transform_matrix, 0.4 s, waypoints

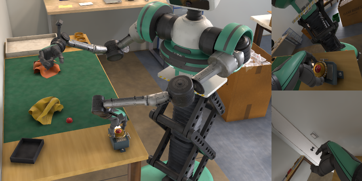R 532 -306 381, 28 96 -10, 96 -27 6, 24, tips 15 20 124, 15 74 125, 6 44 75, -10 40 66, -21 39 59. L 383 -96 60, -2 -1 -100, 100 10 -2, 38, tips 15 -11 125, 15 -83 125, 6 -44 74, -10 -40 66, -22 -39 59. Base. Camera 1186 705 983, -64 -56 -53, -67 74 2
right matrix: -0.027 0.960 0.277 0.532 0.112 -0.272 0.956 -0.306 0.993 0.057 -0.100 0.381; gripper: 0.024; thumb: 0.015 0.020 0.124; index: 0.015 0.074 0.125; middle: 0.006 0.044 0.075; ring: -0.010 0.040 0.066; little: -0.021 0.039 0.059
left matrix: -0.098 0.995 -0.019 0.383 0.995 0.098 -0.009 -0.096 -0.007 -0.020 -1.000 0.060; gripper: 0.038; thumb: 0.015 -0.011 0.125; index: 0.015 -0.083 0.125; middle: 0.006 -0.044 0.074; ring: -0.010 -0.040 0.066; little: -0.022 -0.039 0.059
base: 0.000 0.000 0.000

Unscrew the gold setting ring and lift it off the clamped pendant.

right matrix: -0.028 0.960 0.278 0.532 0.112 -0.274 0.955 -0.306 0.993 0.058 -0.100 0.381; gripper: 0.023; thumb: 0.015 0.021 0.125; index: 0.015 0.074 0.126
left matrix: -0.101 0.995 -0.016 0.384 0.995 0.101 -0.011 -0.096 -0.010 -0.017 -1.000 0.060; gripper: 0.025; thumb: 0.015 -0.021 0.125; index: 0.015 -0.072 0.125; little: -0.021 -0.039 0.059
